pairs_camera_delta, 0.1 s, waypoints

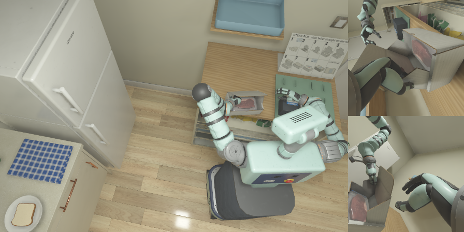R 628 -125 1345, -66 -7 75, -56 -61 -56, 32, tips 13 17 104, 18 62 105, 3 61 105. L 381 -122 1437, -2 -48 88, -100 9 3, 1, tips 11 -25 103, 17 -34 103, 4 -43 101. Base. Camera 2250, -1 -44 -90

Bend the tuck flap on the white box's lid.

R: position x=-1 y=+0 z=-10 rotation rx=-3.6 ry=-9.9 rz=+7.0 grip=+1 thumb thumb_x=+0 thumb_y=-1 thumb_z=+0 index index_x=+0 index_y=-1 index_z=+0 | L: position x=-1 y=+0 z=+3 rotation rx=-0.1 ry=-0.1 rz=+0.0 grip=-1 thumb thumb_x=+4 thumb_y=-23 thumb_z=-9 index index_x=-3 index_y=+19 index_z=-13 middle middle_x=+0 middle_y=+0 middle_z=+0 | base forward=+0 left=+0 turn_left=+0.0
